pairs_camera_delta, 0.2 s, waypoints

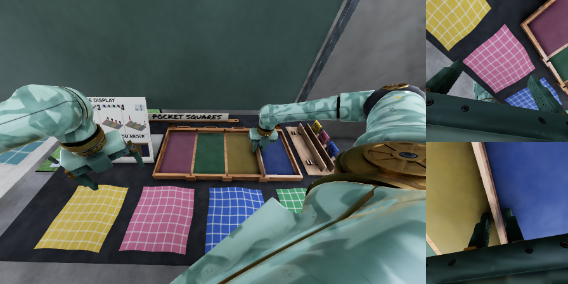R 218 35 700, 1 66 75, 100 1 -2, 24. L -260 86 396, 0 67 74, 82 -43 38, 110. Base. Head -35 48. Camera 1384, 0 -67 -74

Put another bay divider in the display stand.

R: position x=+0 y=+0 z=+0 rotation rx=+0.0 ry=+0.0 rz=+0.1 | L: position x=+0 y=+0 z=+0 | base forward=+0 left=+0 turn_left=+0.0
